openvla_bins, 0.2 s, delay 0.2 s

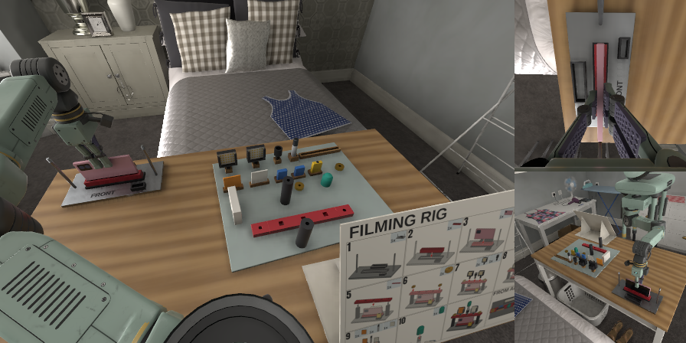R -456 -31 629, 0 70 72, 23 70 -68, 8. Base. Head -12 46. Camera 531, 0 -70 -72

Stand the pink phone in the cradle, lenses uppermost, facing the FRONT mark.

128 128 128 128 128 128 1 128 128 128 128 128
